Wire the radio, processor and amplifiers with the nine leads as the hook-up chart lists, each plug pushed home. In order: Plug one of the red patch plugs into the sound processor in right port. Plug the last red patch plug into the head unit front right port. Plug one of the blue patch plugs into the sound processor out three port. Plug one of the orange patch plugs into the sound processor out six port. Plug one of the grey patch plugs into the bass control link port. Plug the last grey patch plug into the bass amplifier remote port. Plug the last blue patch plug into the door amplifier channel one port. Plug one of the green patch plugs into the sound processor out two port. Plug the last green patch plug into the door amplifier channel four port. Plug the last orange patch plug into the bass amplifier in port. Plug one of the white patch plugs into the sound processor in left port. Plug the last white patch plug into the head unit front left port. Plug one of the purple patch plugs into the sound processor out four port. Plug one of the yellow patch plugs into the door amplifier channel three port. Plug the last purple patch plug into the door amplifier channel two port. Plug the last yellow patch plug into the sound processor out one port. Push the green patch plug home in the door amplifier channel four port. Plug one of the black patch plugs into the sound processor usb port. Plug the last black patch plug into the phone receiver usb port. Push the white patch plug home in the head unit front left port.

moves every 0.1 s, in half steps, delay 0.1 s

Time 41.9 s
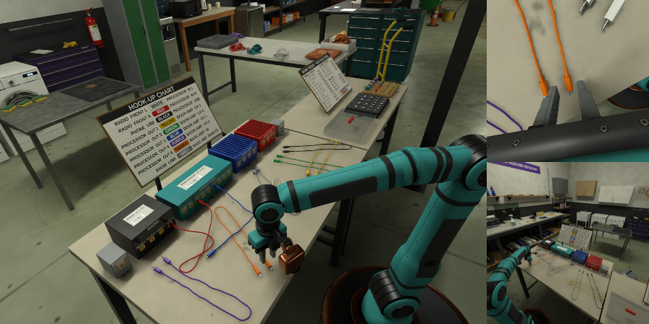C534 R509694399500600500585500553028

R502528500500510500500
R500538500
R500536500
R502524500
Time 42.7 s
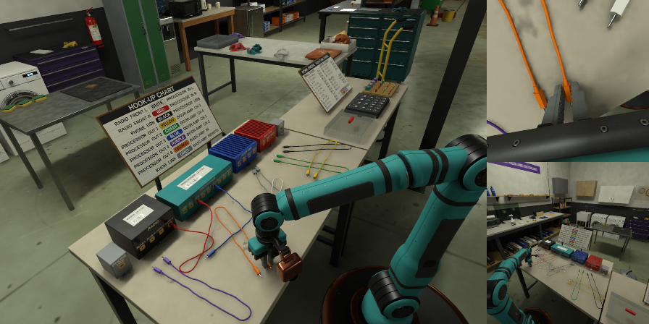C534 R509702399500600500587500549012

R502496500
R502482504
R499460508
R499420516
R498388524500502500500
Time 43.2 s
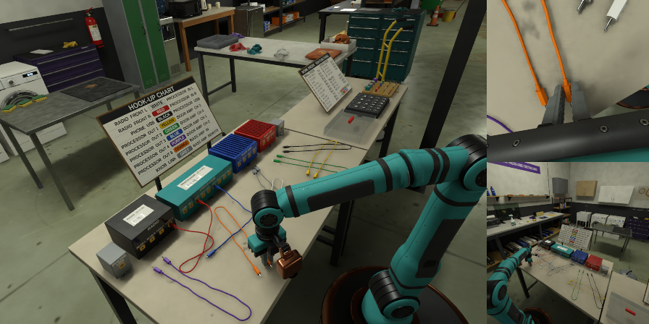C534 R509698399500600500587500549012

R495364538500510500500
R492362554500522500500
R486380579500548500500
R482406601502574500500
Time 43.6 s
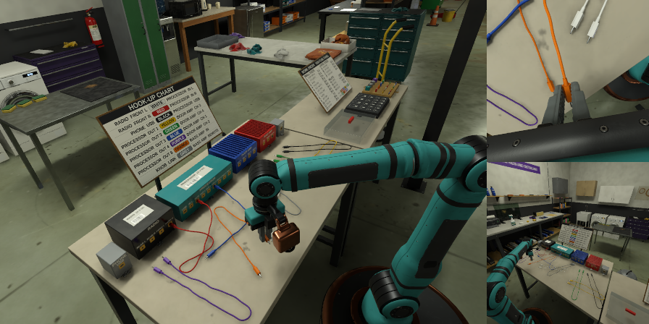C534 R507675407500600499591500542012

R479436615502592500500
R479458621502600500500
R480470623502604500500
R478478623502604500500
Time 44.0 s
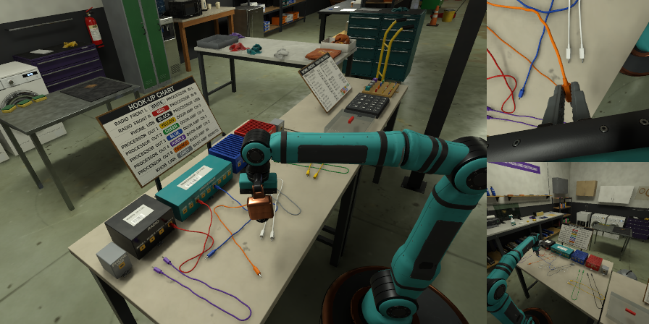C534 R503664426500600499599500488012

R478484625502604500500
R478494627502604500500
R478502629502606500500
R476510631502604500500
